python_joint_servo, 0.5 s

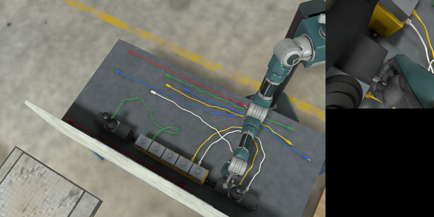R joints 23 22 33 75 1 -107 99, 465 -493 50, 40 37 -84, -62 -56 -54, 2, tips 16 34 107, 19 57 108, 7 46 62, -10 44 56, -22 42 51. Torso joints 781. Base. Camera 705 -775 1760, -39 1 -92, 23 97 -9
arm.servo_j([0.395, 0.387, 0.570, 1.313, 0.015, -1.871, 1.731])
arm.gripper.move(0.002)
arm.move_thumb(0.016, 0.034, 0.107)
arm.move_index(0.019, 0.057, 0.108)
arm.move_middle(0.007, 0.046, 0.062)
arm.move_ring(-0.010, 0.044, 0.056)
arm.move_little(-0.022, 0.042, 0.051)
torso.move(0.781)
base.move(0.000, 0.000, 0.000)

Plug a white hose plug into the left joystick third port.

arm.servo_j([0.509, 0.433, 0.556, 1.132, -0.009, -1.903, 1.771])
arm.gripper.move(0.001)
arm.move_thumb(0.021, 0.058, 0.090)
arm.move_index(0.024, 0.035, 0.091)
arm.move_little(-0.021, 0.042, 0.051)
